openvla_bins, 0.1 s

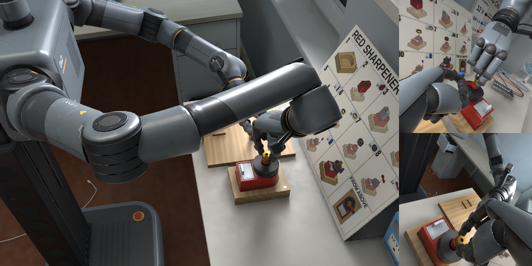R 155 43 916, 9 69 72, -53 -57 62, 4, tips 16 32 123, 25 61 125, 6 45 63, -13 42 56. L 112 21 983, -25 94 -24, -95 -18 27, 0, tips 35 -77 94, 30 -110 121, 6 -40 65, -13 -37 60. Base. Camera 1690, -7 -70 -71

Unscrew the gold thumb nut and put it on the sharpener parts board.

127 128 128 125 98 98 0 128 128 128 128 128 128 128 128 128 128 128 128 128 128 128 128 128 128 0 128 128 128 128 128 128 128 128 128 128 128 128 128 128 128
